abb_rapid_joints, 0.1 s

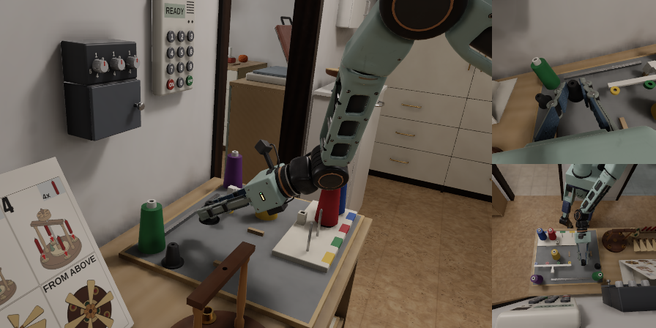R joints -49 59 -35 116 -16 -52 -143, 629 239 95, 76 38 -54, 45 -89 1, 28. Torso joints 368. Base. Camera 4 717 499, 69 -63 -35, -65 -76 8
MoveAbsJ [-49.3,59.5,-34.8,116.4,-16.4,-51.6,-143.3], vmax, fine, tool0;
g_MoveTo 28.3;
Set_torso [368.4];
Set_base [0.0,0.0,0.0];

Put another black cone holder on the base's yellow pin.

MoveAbsJ [-46.6,55.1,-37.4,124.6,-26.6,-60.1,-144.7], vmax, fine, tool0;
g_MoveTo 17.3;
